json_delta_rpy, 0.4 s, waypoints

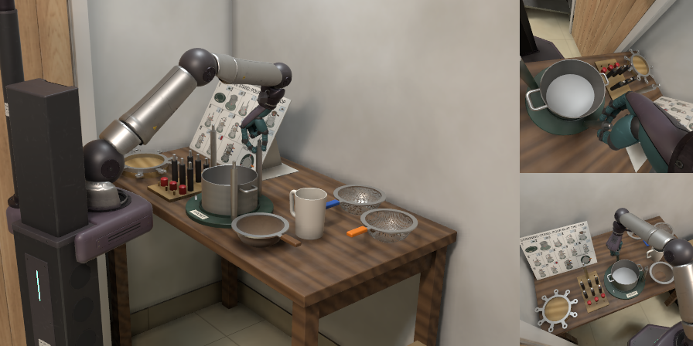R 639 -62 176, 7 -25 -97, -30 92 -26, 14, tips 15 31 125, 23 59 125, 7 61 126, -10 40 60, -21 39 54. Base. Camera -1103 -1334 937, 75 55 -36, 59 -81 1

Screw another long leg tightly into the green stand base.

{"arm": {"position": {"x": 1.7, "y": -0.5, "z": -0.9}, "rotation": {"roll": 0.2, "pitch": -0.4, "yaw": -63.6}, "grip": 0.00, "thumb": {"thumb_x": 1.7, "thumb_y": 12.5, "thumb_z": -3.6}, "index": {"index_x": -0.8, "index_y": -4.2, "index_z": -1.5}, "middle": {"middle_x": -0.3, "middle_y": -5.9, "middle_z": -2.1}, "ring": {"ring_x": 0.0, "ring_y": 1.4, "ring_z": -2.7}, "little": {"little_x": 0.0, "little_y": 1.0, "little_z": -1.7}}, "base": {"forward": -0.2, "left": -0.1, "turn_left": 0.0}}
